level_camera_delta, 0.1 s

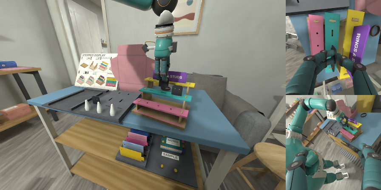R 262 -158 31, -64 55 54, 77 43 46, 126, tips 0 -75 146, 12 74 147, -12 74 147. L 86 93 390, 12 97 22, 49 -25 83, 0, tips 0 12 146, 12 -4 144, -12 -4 143. Base. Head 46 23. Camera 254, 0 40 92, 100 0 0

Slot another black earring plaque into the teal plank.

R500500500 L501508500500500500500t500485494i500513493m500514492 B500500500
